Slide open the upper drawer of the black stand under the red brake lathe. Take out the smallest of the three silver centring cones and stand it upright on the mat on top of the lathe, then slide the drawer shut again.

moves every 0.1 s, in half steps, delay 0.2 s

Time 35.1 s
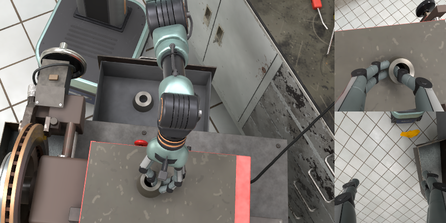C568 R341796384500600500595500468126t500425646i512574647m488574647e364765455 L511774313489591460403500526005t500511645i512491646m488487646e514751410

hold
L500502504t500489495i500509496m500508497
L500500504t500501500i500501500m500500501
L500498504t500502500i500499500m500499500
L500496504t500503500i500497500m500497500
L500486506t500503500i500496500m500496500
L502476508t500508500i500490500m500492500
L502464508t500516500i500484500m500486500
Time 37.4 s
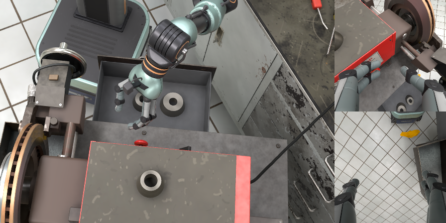C568 R341796384500600500595500468126t500425646i512574647m488574647e364765455 L490780358460581457435508576040t500529645i512472647m488472646e548773440

L493610538482536509500
L503608536482532509500
L511608538480528507500
L520604543480526507500
L524600553478524507500
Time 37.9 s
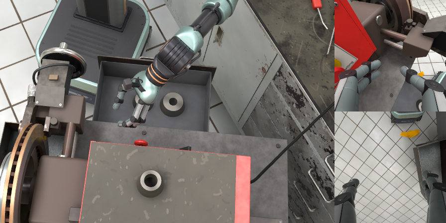C568 R341796384500600500595500468126t500425646i512574647m488574647e364765455 L487808368442572461461517590040t500529645i512472647m488472646e561773458

L526592563478522505500
L527586575478520503500
L527580583478518503500
L523568589476516501500
L522560595478514499500
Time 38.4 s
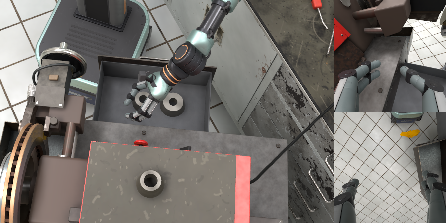C568 R341796384500600500595500468126t500425646i512574647m488574647e364765455 L493833384431561461478534592040t500529645i512472647m488472646e566772473

L520554605478512497500
L518548607478510495500
L516544607480508493500
L518542609482508491500
L518538609484506489500
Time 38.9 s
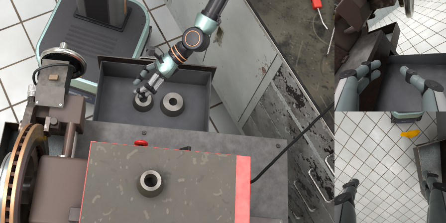C568 R341796384500600500595500468126t500425646i512574647m488574647e364765455 L499848409428555457488551585040t500529645i512472647m488472646e570768489

L520538607483504487500
L524542607485500485500
L528548605487498480500
L528554597491496478500
L529564591493494478500
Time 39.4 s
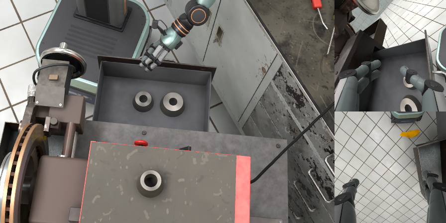C568 R341796384500600500595500468126t500425646i512574647m488574647e364764455 L504860437434556451496563577040t500529645i512472647m488472646e567765508

L529572583495492478500
L529580577497492478500
L526582563497492480500
L522578547499494482500
L513564528500496488500
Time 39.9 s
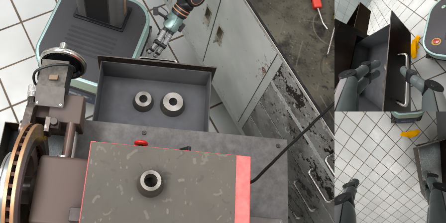C568 R341796384500600500595500468126t500425646i512574647m488574647e364764455 L512878459449565444504567574040t500529645i512472647m488472646e554770528

L504544508500498494500
L502524498
hold
hold
hold
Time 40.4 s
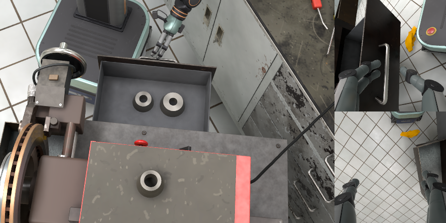C568 R341796384500600500595500468126t500425646i512574647m488574647e364764455 L514891463455568442507567574040t500529645i512472647m488472646e544779530

hold
hold
L500500500
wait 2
L500498492
L499498478
L496498456
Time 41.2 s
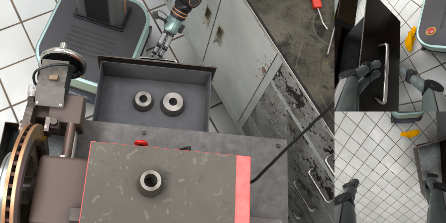C568 R341796384500600500595500468126t500425646i512574647m488574647e364764455 L514891463455568442507567574040t500529645i512472647m488472646e544779529

L494498438
L491496420
L490498398
L488498386502500500500m500493502
L488498386m500491502
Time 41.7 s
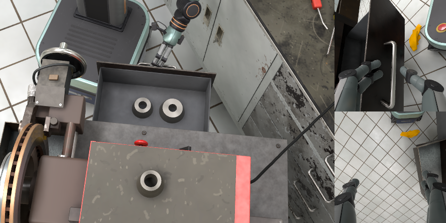C568 R341796384500600500595500468126t500425646i512574647m488574647e364764455 L513891449456568442507567573037t500529645i512472647m488478645e545782524

L488498388m500491502
L488498390m500491502
L488498388m500491501
L490498388m500491501
L490498392m500490501
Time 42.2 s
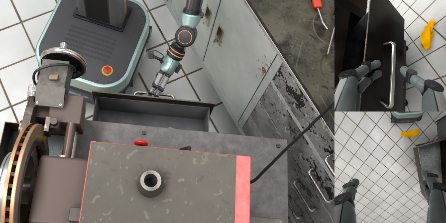C568 R341796384500600500595500468126t500425646i512574647m488574647e364764455 L511891420456568442506567574039t500529645i512472647m488475647e544791509

L490496398
L491496414
L493496428
L494498448
L497498462
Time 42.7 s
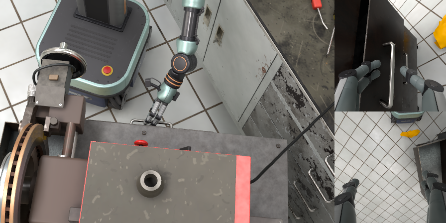C568 R341796384500600500595500468126t500425646i512574647m488574647e364765455 L509891396456568442506567574041t500529645i512472647m488471647e539798491

L497498476
L497498482m500495500
L498498488m500496500
L498498488
L500498490
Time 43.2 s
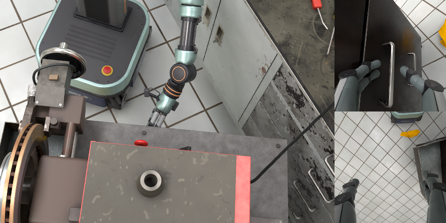C568 R341796384500600500595500468126t500425646i512574647m488574647e364765455 L508891388456568442507567574041t500529645i512472647m488470647e535800483

L500498492m500496500
hold
Lm500496501
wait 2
L501492516t500508500i500491500m500485500
L503482540t500517500i500483500m500474499
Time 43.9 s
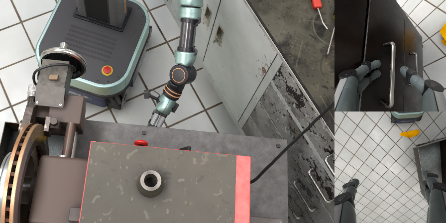C568 R341796384500600500595500468126t500425646i512574647m488574647e364765455 L508891387456568442507567574040t500529645i512472647m488472647e535800482

L507474568t500524500i500475500m500470498
L507466584t500526500i500472500m500476499
L507464590t500528500i500474500m500478500
L507466586t500521501i500477500m500484501
L505470572t500514499i500486499
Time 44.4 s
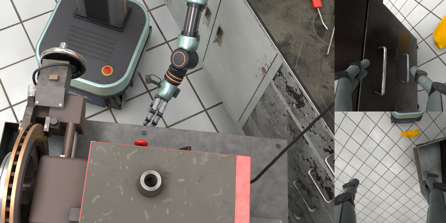C568 R341796384500600500595500468126t500425646i512574647m488574647e364765455 L509885401456569442507567574096t500556646i512445647m488440646e542796493

L504476556t500506499i500493499m500496500
L501486532t500504499
L500494512t500502500
Lt500501500
hold
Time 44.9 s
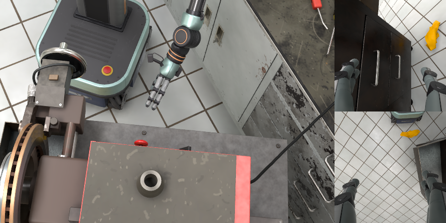C568 R341796384500600500595500468126t500425646i512574647m488574647e364764455 L510880415456569442507567574126t500575646i512427647m488426647e551787506

hold
hold
hold
hold
hold
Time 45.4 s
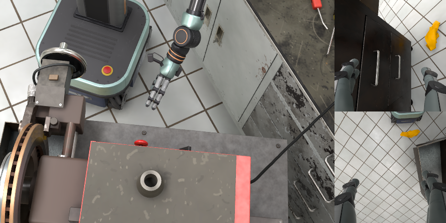C568 R341796384500600500595500468126t500425646i512574647m488574647e364764455 L510880415456569442507567574126t500575646i512427647m488426647e551787506

hold
hold
hold
hold
hold
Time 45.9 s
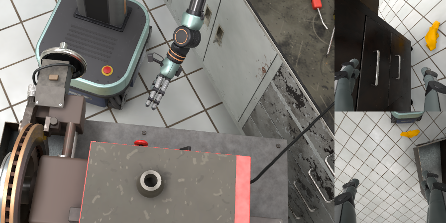C568 R341796384500600500595500468126t500425646i512574647m488574647e364765455 L510880415456569442507567574126t500575646i512427647m488426647e551787506

done
